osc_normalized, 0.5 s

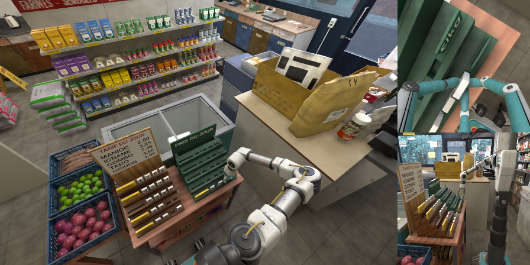R 383 -483 70, 9 0 -100, -100 0 -9, 9, tips 0 -13 200, 8 6 200, -7 6 200. Base. Camera 43 -53 1184, 56 -33 -76, -51 -86 0

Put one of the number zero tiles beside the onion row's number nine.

[0.001, 0.006, -0.066, -0.015, 0.011, -0.013, 1.00, 0.000, 0.000, 0.000, 0.000, 0.000, 0.000, 0.000, 0.000, 0.000, 0.000, 0.000, 0.000]
